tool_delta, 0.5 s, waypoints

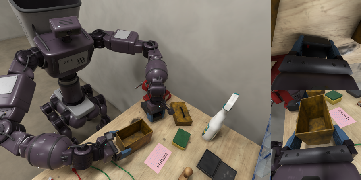R -20 612 338, 79 31 53, 56 -1 -83, 94. L 161 655 529, 9 98 -18, -89 0 -46, 66. Camera 683, 5 66 75, 100 -7 0

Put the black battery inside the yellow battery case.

R542494453502485521460 L527533433481515461490
